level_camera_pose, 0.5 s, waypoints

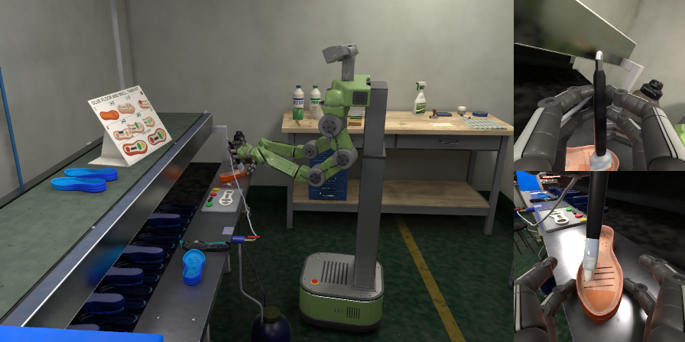R -102 838 2424, -55 35 -76, -81 0 59, 111, tips 18 -65 146, 18 62 147, -18 40 146, -18 -40 147. L -141 697 2377, -65 7 76, 70 -35 63, 9, tips 19 12 145, 18 -13 145, -18 -12 145, -18 15 146. Base. Camera 869, 0 33 94, 100 1 0
R475709856445535424419500559111t500500500i500500500m500500500r500500500 L465674844435507576570465563009t500500500i500500500m500500500r500500500 B500500500

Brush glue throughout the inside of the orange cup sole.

R474709856445535424419500559110i500499500m500492499r500508499 L460674839435508576571470564000t500477488i500534480m500531481r500466481
